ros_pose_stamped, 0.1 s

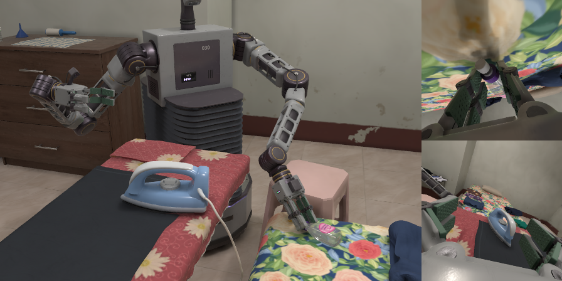R 411 -475 418, 79 61 -7, 62 -78 12, 112. L 789 40 38, 73 6 -68, -8 100 1, 30. Camera 1624 -718 781, -82 42 -39, 46 89 -2
right_pose: {position: {x: 0.4105, y: -0.4750, z: 0.4184}, orientation: {x: -0.676, y: -0.280, z: -0.657, w: 0.183}}
right_gripper: {position: 0.1119}
left_pose: {position: {x: 0.7889, y: 0.0402, z: 0.0382}, orientation: {x: -0.036, y: 0.915, z: 0.019, w: 0.402}}
left_gripper: {position: 0.0296}

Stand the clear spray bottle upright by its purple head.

right_pose: {position: {x: 0.4107, y: -0.4749, z: 0.4184}, orientation: {x: -0.675, y: -0.281, z: -0.657, w: 0.182}}
right_gripper: {position: 0.1120}
left_pose: {position: {x: 0.7627, y: 0.0474, z: 0.0362}, orientation: {x: 0.008, y: 0.916, z: 0.000, w: 0.402}}
left_gripper: {position: 0.0218}
